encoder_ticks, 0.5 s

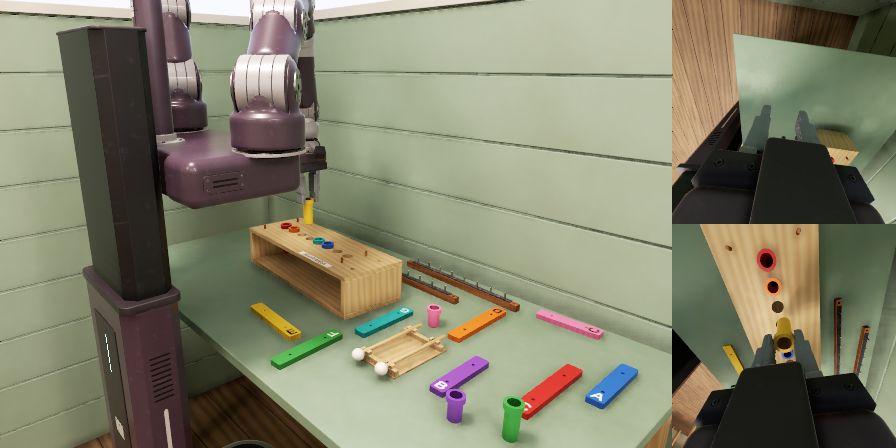R joints -44 47 7 105 -3 20 -40, 345 83 970, 1 -1 -100, 100 -6 2, 29. L joints 72 15 32 122 -1 11 15, 141 446 1015, 0 0 -100, 100 -6 0, 37. Torso joints 840. Base. Camera -427 -946 1298, 62 73 -30, 76 -65 0
1548,2583,2131,3247,2018,2274,1595,29,2871,2222,2409,3438,2038,2170,2216,37,840,0,0,2048

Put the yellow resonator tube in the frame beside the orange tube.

1521,2640,2136,3195,2044,2260,1596,19,2872,2222,2408,3438,2041,2170,2213,37,840,0,0,2048
